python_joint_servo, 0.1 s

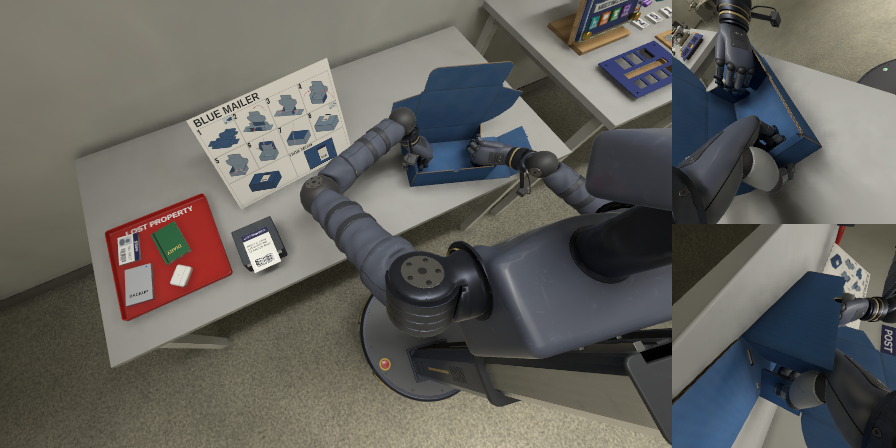R joints -5 42 -17 119 35 -35 -72, 508 -228 41, 83 -20 -52, 17 98 -10, 0, tips 16 39 124, 22 52 126, 4 50 125, -12 48 121, -28 48 109. L joints 62 21 -78 84 82 -68 -42, 495 1 28, 3 17 -98, 14 97 17, 17, tips 15 -33 122, 21 -65 125, 4 -65 125, -13 -65 121, -27 -65 109. Torso joints 677. Base. Camera 21 371 880, 37 -9 -92, -25 -97 -1
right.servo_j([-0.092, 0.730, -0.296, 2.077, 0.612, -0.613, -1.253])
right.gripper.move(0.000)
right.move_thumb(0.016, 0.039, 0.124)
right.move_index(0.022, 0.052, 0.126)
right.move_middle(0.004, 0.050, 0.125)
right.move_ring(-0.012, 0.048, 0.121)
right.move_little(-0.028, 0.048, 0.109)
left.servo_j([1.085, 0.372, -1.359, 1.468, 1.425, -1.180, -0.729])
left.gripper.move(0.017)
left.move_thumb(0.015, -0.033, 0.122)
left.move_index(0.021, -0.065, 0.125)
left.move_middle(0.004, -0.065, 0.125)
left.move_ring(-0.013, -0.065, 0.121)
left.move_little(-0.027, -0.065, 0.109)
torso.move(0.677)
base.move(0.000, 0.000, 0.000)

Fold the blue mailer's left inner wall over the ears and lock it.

right.servo_j([-0.097, 0.720, -0.302, 2.064, 0.596, -0.599, -1.262])
right.move_thumb(0.014, 0.067, 0.110)
right.move_index(0.019, 0.032, 0.116)
right.move_middle(0.004, 0.045, 0.122)
right.move_ring(-0.012, 0.046, 0.120)
right.move_little(-0.027, 0.047, 0.109)
left.servo_j([1.081, 0.379, -1.356, 1.466, 1.431, -1.179, -0.739])
left.gripper.move(0.000)
left.move_thumb(0.018, -0.054, 0.115)
left.move_index(0.020, -0.049, 0.119)
left.move_middle(0.004, -0.057, 0.122)
left.move_ring(-0.013, -0.062, 0.120)
left.move_little(-0.027, -0.063, 0.109)
